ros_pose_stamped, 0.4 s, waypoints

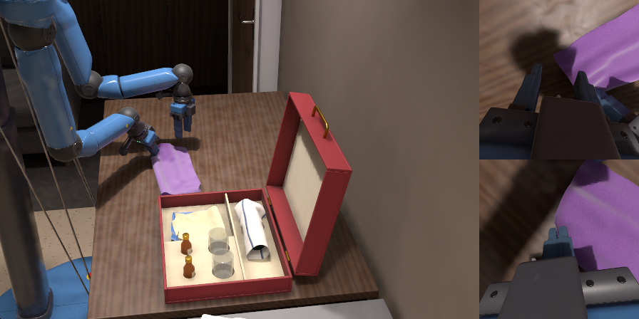R 365 171 23, 36 40 -84, 75 -66 0, 2. L 474 209 74, -2 -2 -100, -60 -80 3, 49. Base. Camera 347 -1741 1172, 15 83 -53, 99 -16 1
right_pose: {position: {x: 0.3648, y: 0.1706, z: 0.0227}, orientation: {x: -0.875, y: -0.394, z: -0.257, w: 0.115}}
right_gripper: {position: 0.0021}
left_pose: {position: {x: 0.4744, y: 0.2091, z: 0.0744}, orientation: {x: 0.948, y: -0.319, z: -0.007, w: 0.014}}
left_gripper: {position: 0.0488}
base: {forward: 0.0000, left: 0.0000, turn_left: 0.000}

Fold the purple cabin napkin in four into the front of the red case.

right_pose: {position: {x: 0.3636, y: 0.1705, z: 0.0236}, orientation: {x: -0.863, y: -0.388, z: -0.305, w: 0.104}}
right_gripper: {position: 0.0000}
left_pose: {position: {x: 0.4688, y: 0.2017, z: 0.0411}, orientation: {x: 0.952, y: -0.307, z: -0.004, w: 0.016}}
left_gripper: {position: 0.0518}
base: {forward: 0.0000, left: 0.0001, turn_left: 0.000}
